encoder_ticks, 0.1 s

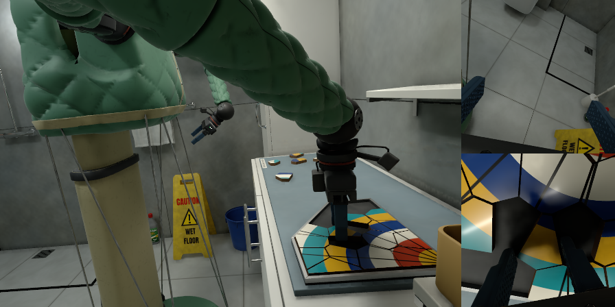R joints 75 64 -109 115 -112 63 -120, 607 -360 36, 1 1 -100, -6 -100 -1, 48. L joints 7 97 -72 141 91 -77 63, 64 433 122, -82 -14 -55, -29 94 20, 110. Torso joints 858. Camera 515 -878 305, -20 96 -20, 98 18 -11
2900,2777,812,3352,779,2769,683,48,2130,3151,1231,3653,3085,1175,2766,110,858

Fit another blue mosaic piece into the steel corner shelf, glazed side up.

2907,2781,818,3362,785,2781,692,55,2130,3151,1231,3653,3085,1175,2766,110,858
